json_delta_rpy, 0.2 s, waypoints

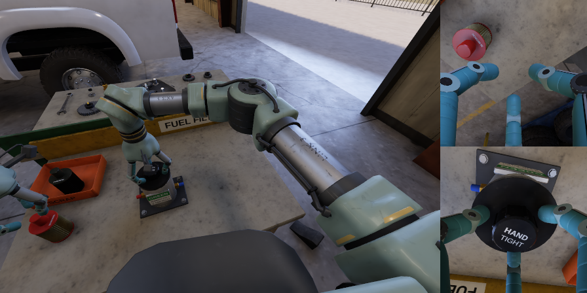R 459 157 162, 0 0 -100, 15 99 0, 60, tips 0 -38 147, 33 19 146, -33 19 146. L 331 396 224, 0 0 -100, 2 -100 0, 39, tips 0 27 146, 24 -14 146, -24 -14 146. Base. Camera 105 -8 611, 69 -10 -72, -15 -99 0

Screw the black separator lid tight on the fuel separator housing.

{"right": {"position": {"x": 0.2, "y": 0.3, "z": 0.6}, "rotation": {"roll": 0.0, "pitch": 0.1, "yaw": 33.5}, "thumb": {"thumb_x": 0.0, "thumb_y": 0.0, "thumb_z": 0.1}, "index": {"index_x": -1.1, "index_y": 0.1, "index_z": 0.0}, "middle": {"middle_x": -0.3, "middle_y": 0.3, "middle_z": -0.1}}, "left": {"position": {"x": 0.1, "y": -0.1, "z": 0.1}, "rotation": {"roll": 0.1, "pitch": -0.1, "yaw": 0.0}, "thumb": {"thumb_x": 0.0, "thumb_y": 0.1, "thumb_z": 0.0}, "index": {"index_x": -0.4, "index_y": 0.0, "index_z": 0.0}, "middle": {"middle_x": -0.1, "middle_y": -0.1, "middle_z": 0.0}}, "base": {"forward": 0.0, "left": -0.1, "turn_left": 0.0}}
